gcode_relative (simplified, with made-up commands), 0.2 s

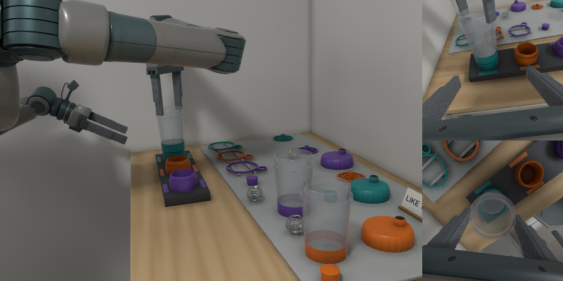R 623 -230 194, -1 0 -100, -96 27 1, 84. L 528 -104 132, 43 -75 -50, -87 -50 0, 128. Base. Camera -547 -785 427, 91 32 -26, 32 -95 -7

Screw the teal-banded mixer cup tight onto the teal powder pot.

T1 G91 G1 X0.0 Y0.0 Z2.0 A0.4 B-0.1 C-0.5 S104.2
